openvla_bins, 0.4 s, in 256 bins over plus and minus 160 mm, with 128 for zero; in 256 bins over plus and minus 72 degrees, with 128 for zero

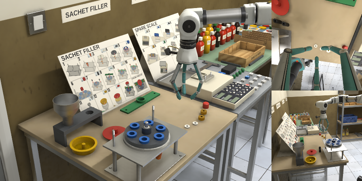R 196 18 1396, 2 89 45, 86 -24 45, 41, tips 0 -27 200, 23 13 200, -24 14 199. Base. Camera 776, -1 -90 -44

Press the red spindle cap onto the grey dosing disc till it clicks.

171 123 188 127 105 118 59 128 128 128 128 128 128 128 128 128 128 128 128
